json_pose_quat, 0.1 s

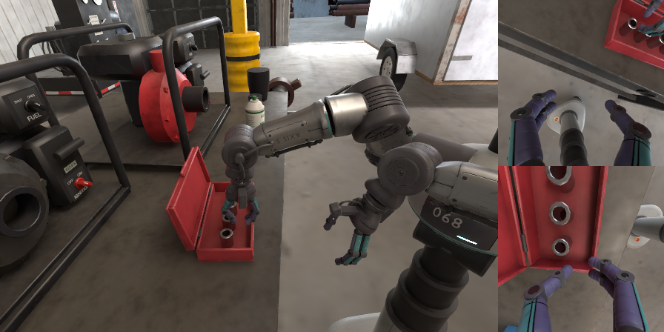R 389 -281 91, 4 -5 -100, -86 51 -6, 17, tips 0 -15 96, 8 14 97, -8 13 97. L 317 -105 126, 26 -32 -91, -47 -86 17, 53, tips 0 32 96, 8 -32 97, -8 -32 97. Camera 596 53 473, -48 -69 -54, -80 60 -5
{"right": {"position": [0.389, -0.281, 0.091], "rotation": [0.004, -0.496, 0.868, -0.034], "gripper": 0.017, "thumb": [0.000, -0.015, 0.096], "index": [0.008, 0.014, 0.097], "middle": [-0.008, 0.013, 0.097]}, "left": {"position": [0.317, -0.105, 0.126], "rotation": [0.130, 0.951, -0.226, 0.166], "gripper": 0.053, "thumb": [0.000, 0.032, 0.096], "index": [0.008, -0.032, 0.097], "middle": [-0.008, -0.032, 0.097]}}

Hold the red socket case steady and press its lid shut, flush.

{"right": {"position": [0.397, -0.304, 0.113], "rotation": [0.004, -0.483, 0.873, -0.067], "gripper": 0.039, "thumb": [0.000, -0.027, 0.096], "index": [0.008, 0.026, 0.097], "middle": [-0.008, 0.026, 0.097]}, "left": {"position": [0.329, -0.120, 0.112], "rotation": [0.165, 0.923, -0.278, 0.208], "gripper": 0.054, "thumb": [0.000, 0.035, 0.096], "index": [0.008, -0.031, 0.097], "middle": [-0.008, -0.031, 0.097]}}
